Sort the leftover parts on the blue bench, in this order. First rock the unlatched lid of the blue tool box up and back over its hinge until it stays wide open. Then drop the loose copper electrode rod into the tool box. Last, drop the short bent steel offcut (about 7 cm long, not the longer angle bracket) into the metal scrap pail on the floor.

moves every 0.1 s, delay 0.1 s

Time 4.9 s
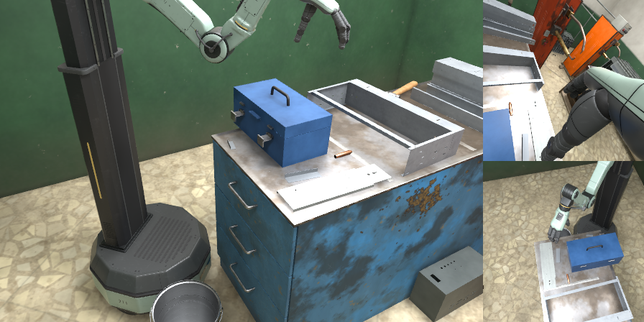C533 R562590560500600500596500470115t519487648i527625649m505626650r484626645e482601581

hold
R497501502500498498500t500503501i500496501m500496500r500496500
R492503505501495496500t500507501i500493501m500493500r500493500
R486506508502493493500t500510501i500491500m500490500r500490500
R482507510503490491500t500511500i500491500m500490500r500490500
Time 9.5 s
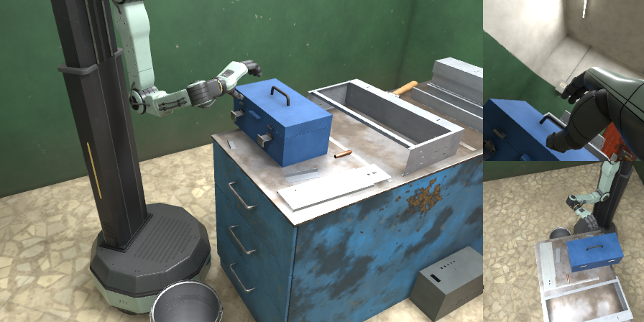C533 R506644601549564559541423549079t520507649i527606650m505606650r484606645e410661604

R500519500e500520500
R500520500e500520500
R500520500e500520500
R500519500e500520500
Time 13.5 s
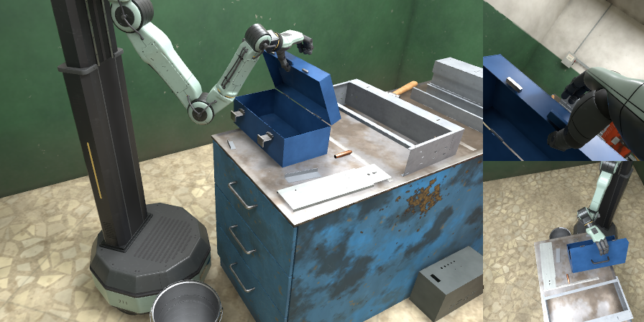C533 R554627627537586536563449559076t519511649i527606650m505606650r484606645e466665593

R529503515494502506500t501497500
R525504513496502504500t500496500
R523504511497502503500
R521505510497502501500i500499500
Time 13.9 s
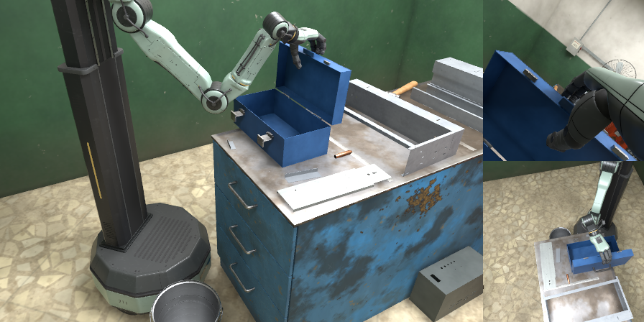C533 R566629633529592527569460561080t519508649i527609650m505606650r484606645e478656599

R518505508498502500500i500496500
R516505508
R515505507500501500500i500499500
R513501505i500501500
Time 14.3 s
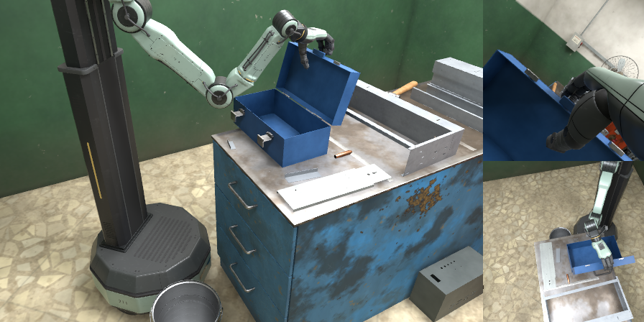C533 R574630637529593525570462560080t519507649i527605650m505606650r484606645e482652602

R510493504
R505479503
R503468502
R503463501504501494500
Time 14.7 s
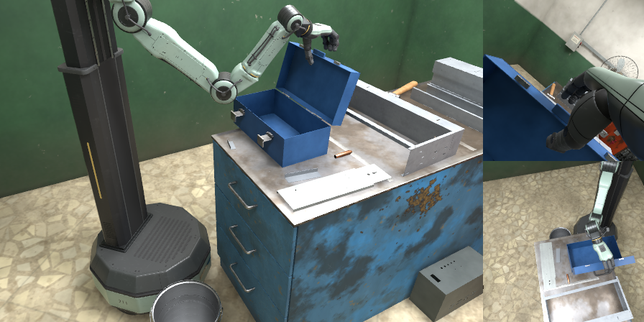C533 R578624639529593524571462560080t519507649i527606650m505606650r484606645e486648603

R505467501508500490500
R504474501509500489500
R503479501508500491500
R502489501505500495500
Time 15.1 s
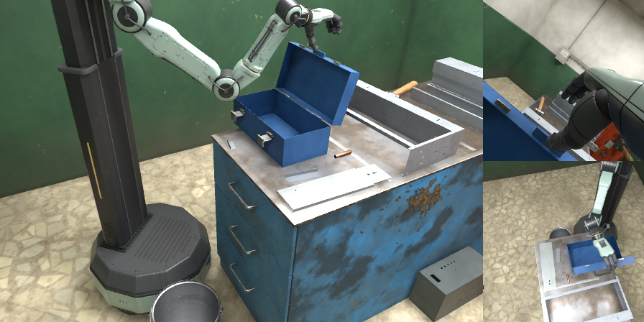C533 R580611640540585534565447555080t519507649i527606650m505606650r484606645e488645602

hold
hold
hold
hold
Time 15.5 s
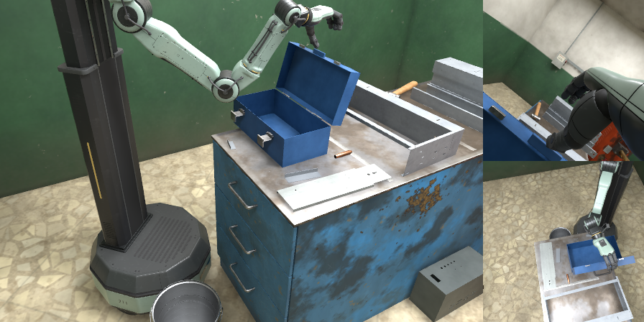C533 R581609641543583536564444553080t519507649i527606650m505606650r484606645e488646602

Rt500498500i499503501m500494498r500498500
Rt500492500i497509501m500474489r500481495
Rt500485499i494515499m502452464r501453476
Rt501484499i494514498m502457454r502447448
Rt501488499i496509498m503477455r503467444
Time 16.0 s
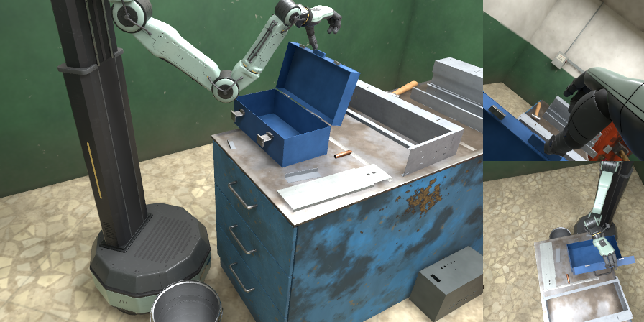C533 R581609641543583536564444553077t519496649i522619650m506565625r484569630e488646602

R500499500r502490463
Rr501499486
Rr500500495
R501501498t500506501i500498500m500500499
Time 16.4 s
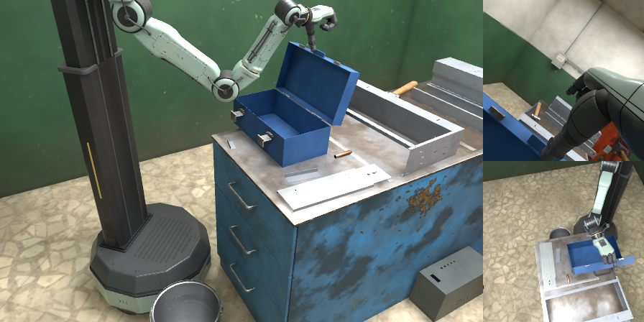C533 R581609641543583536564444553082t520487647i520624649m508553590r487548582e488646602

R504504489502501501500t500509501i500495501
R508508478505502502500t499511501i499493501
R512512467507504504500t499511500i499494499
R515513460508505505500t500511500i500495499
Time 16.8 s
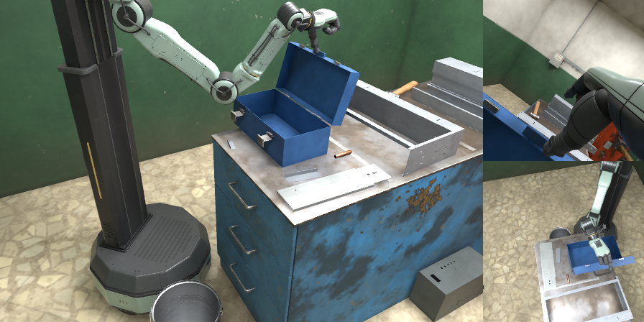C533 R584611634541582539566443549066t520498649i520613652m508553590r487549580e487646599

R516513455509506506500t500511500i500496498
R515513453509507507500t500509497i500495499
R515513452509508508500t500510491i500493500
R515514452509508509500t502510484i500491495
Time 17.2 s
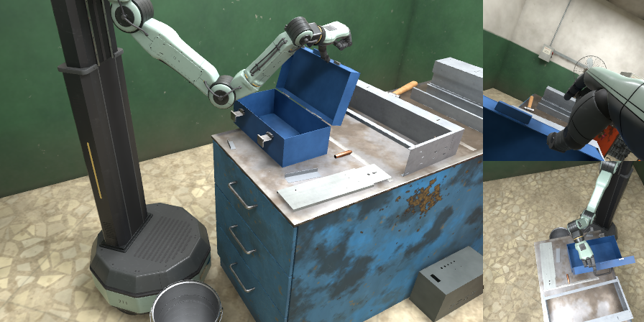C533 R591617615537581546576445535049t520512647i519607650m508553590r487549580e486646588

R515517453509509509500t502508485i501490489
R514520455509510510500t501504490i501490485
R514525458508511511500t501504495i502493488
R514530462507511511500i501496492
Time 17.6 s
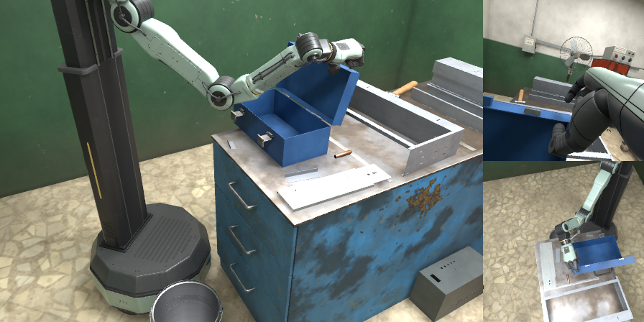C533 R597625595531579553587454517032t522521631i521592636m508553590r487549580e486643579

R514535467506511511500i500500501
R513540471505510511500t500505498i500496501m500500498r500500498
R513543477504510510500t499500500i501498498m500499500r500499500
R512546482503509510500t499501502i501495497m500500499r500500499
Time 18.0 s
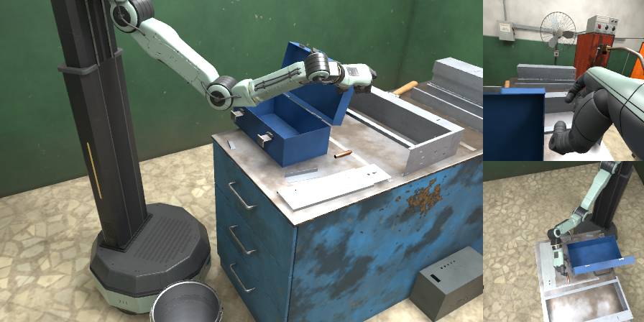C533 R603641581525578557595470499025t522526628i521589634m508553589r487549579e486641574

R511548487502508509500t500497501i500503499m500500501r500500501
R511549490501508509500t501500499i500500498
R510549493501508509500t501499499i500502499
R509549496500507508500i500500499
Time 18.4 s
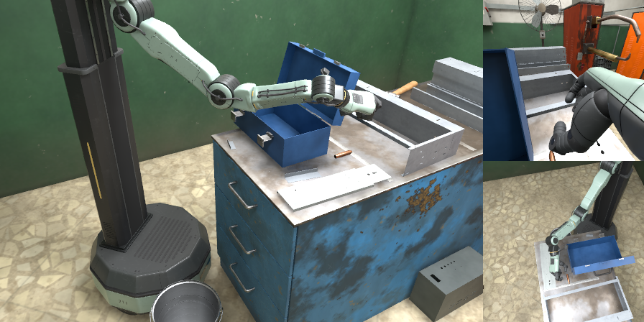C533 R608662575520579557598484487026t522525629i522588630m508553590r487548579e487639573

R508551500499506508500
R507550503499506508500
R506545506499505507500
R504540508498504507500
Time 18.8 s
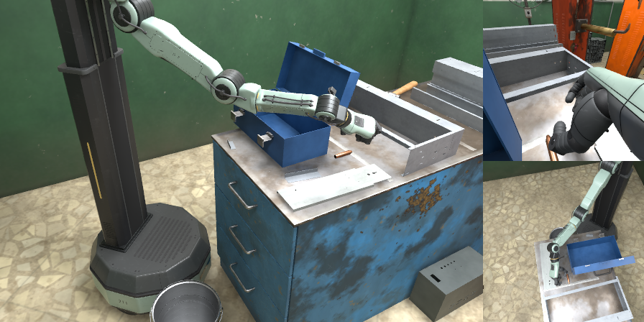C533 R611684575515581557597497478027t522524629i522589630m508553590r487548580e491635574

R502531509497504506500
R500522510498503505500
R499513507
R500504503
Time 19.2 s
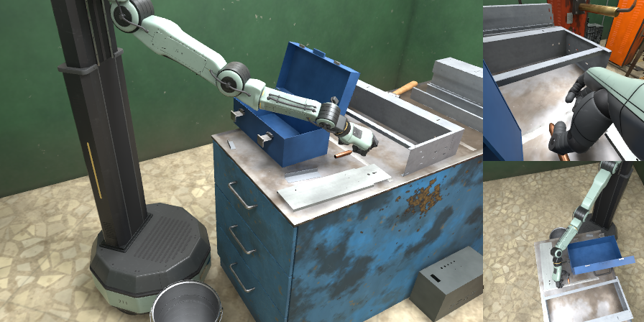C533 R611697578511583555596505474027t522524629i522589630m508553590r487548580e495629576

R500500501499500500500
hold
R500500500
hold
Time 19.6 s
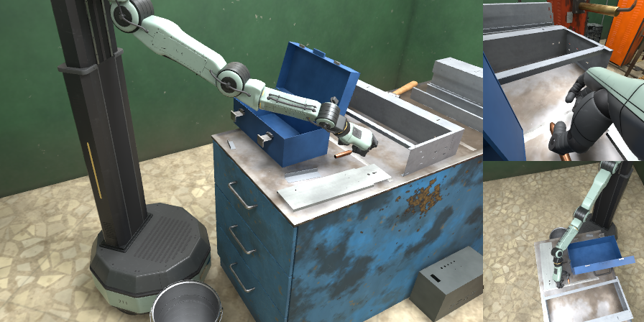C533 R611697579511583554596505473027t522524629i522589630m508553590r487548580e495629577

R500501501
R498507505
R496515511499500500500
R495519514
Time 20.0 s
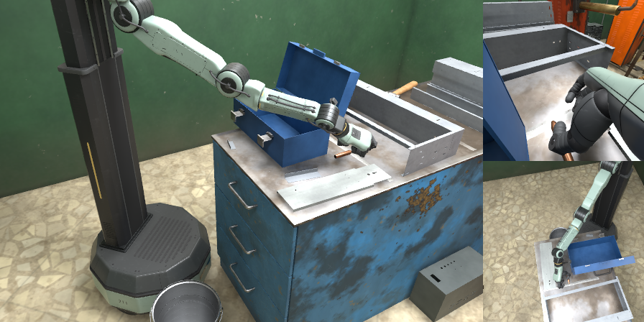C533 R610699580511584554596505473027t522524629i522589630m508553590r487548580e495630577

R496518512
R497516508
R497513505
R497508499498502500500
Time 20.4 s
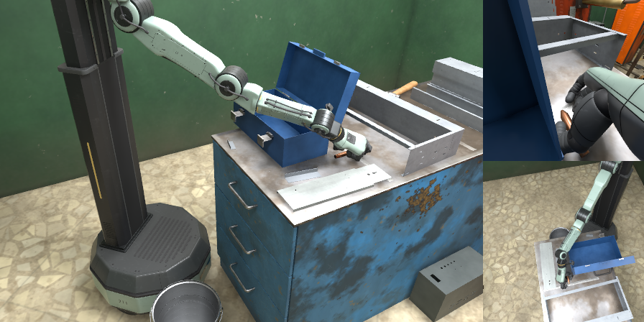C533 R609707585511584553596505473027t522524629i522589630m508553590r487548580e493634580

R495504494497504499500
R493501491496505499500
R492501489495507499500
R492501488494508498500
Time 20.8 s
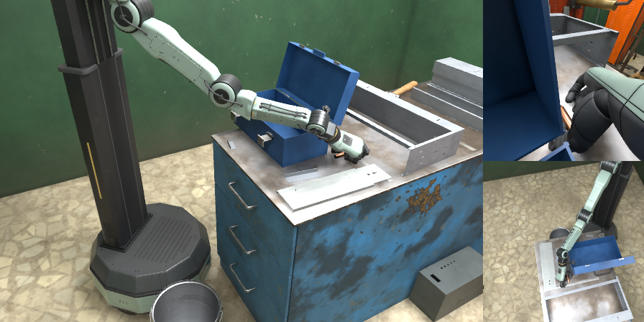C533 R606708581515586548594502467027t522524629i522588630m508553590r487548580e488642582

R492502489495507498500
R495503493497504499500
R498506497498502500500
R499506499t498499500
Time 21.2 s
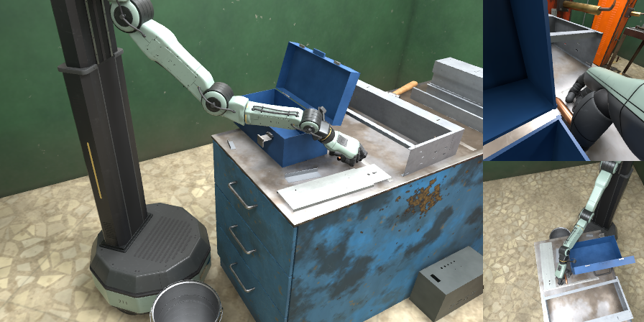C533 R604709577521589541591498459027t524524629i522588630m508553590r487548580e481651584

hold
hold
Rt498503501i500497501
Rt498504501i500495501
R499506500t498505500
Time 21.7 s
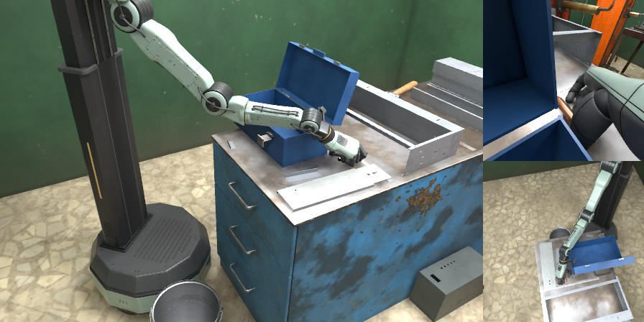C533 R604709577521589541591497458027t524524628i522588630m508553590r487548580e481651585

Rt498505500i501495500
Ri501495500
Ri500495500
Rt498503501i500495500
